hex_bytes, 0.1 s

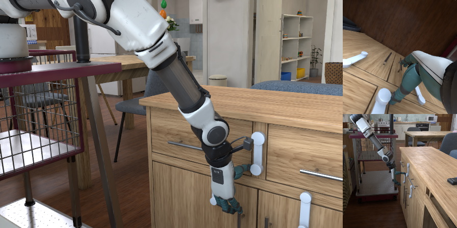R 182 407 834, 60 47 65, -32 88 -34, 96, tips 12 -13 122, 21 106 124, 4 106 125, -13 107 122. Camera 944, -1 23 97, 100 3 0

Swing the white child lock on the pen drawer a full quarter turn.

800800800800800800000814810803800800800800800800800800800
